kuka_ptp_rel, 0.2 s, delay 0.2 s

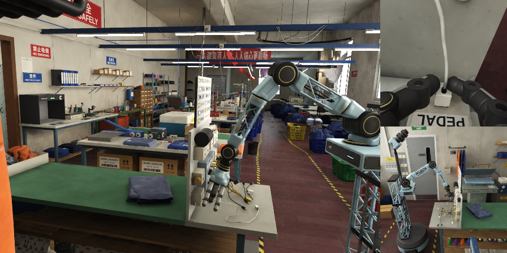R joints -10 57 -8 99 27 7 -104, 812 35 100, 31 -3 -95, 10 99 0, 7, tips 0 -17 176, 30 124 157, 0 13 178, -30 124 157. Torso joints 710. Base. Camera 876 1412 702, 4 -99 -15, -100 -5 3

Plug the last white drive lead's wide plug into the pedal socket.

PTP_REL {A1 -0.22, A2 0.18, A3 -0.25, A4 -0.52, A5 -0.01, A6 0.41, A7 0.20}
GRIP(0.0)
SET_thumb({thumb_x 0.0, thumb_y 5.6, thumb_z -1.4})
SET_index({index_x 0.0, index_y -3.6, index_z 3.6})
SET_middle({middle_x 0.0, middle_y -8.5, middle_z -3.6})
SET_ring({ring_x 0.0, ring_y -6.4, ring_z 5.8})
